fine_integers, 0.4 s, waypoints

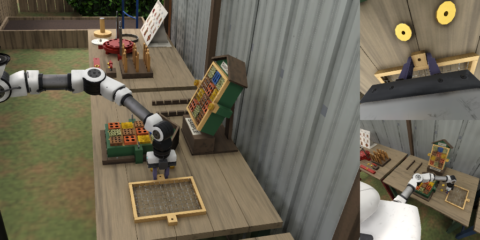R 697 -451 773, 0 0 -100, 92 -38 0, 34. Base. Camera 37 -1408 1730, 53 68 -51, 81 -58 6
69650,-45131,77345,-26097,-17411,30,3432,0,0,0

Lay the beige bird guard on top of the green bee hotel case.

69657,-45135,78444,-26286,-17124,29,149,5,2,0
